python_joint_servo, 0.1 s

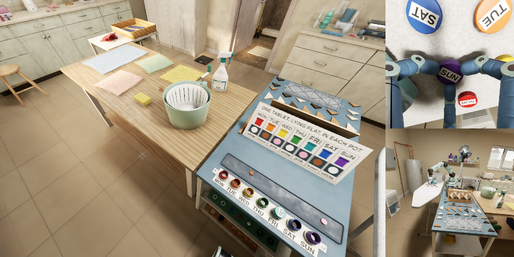R joints 44 39 71 8 63 8, 423 -420 116, 0 0 -100, 57 -82 0, 33, tips 0 -24 132, 21 12 131, -21 12 131. Torso joints 202. Base. Camera 38 255 665, 51 38 -77, 60 -80 0
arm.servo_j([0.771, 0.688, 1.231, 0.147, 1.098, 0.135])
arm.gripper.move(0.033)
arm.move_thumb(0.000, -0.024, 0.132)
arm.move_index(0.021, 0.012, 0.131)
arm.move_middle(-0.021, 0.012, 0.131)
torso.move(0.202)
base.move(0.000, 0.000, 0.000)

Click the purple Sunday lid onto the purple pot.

arm.servo_j([0.738, 0.598, 1.334, 0.143, 1.081, 0.167])
arm.gripper.move(0.018)
arm.move_thumb(0.000, -0.008, 0.121)
arm.move_index(0.000, -0.001, 0.115)
arm.move_middle(0.001, -0.001, 0.115)
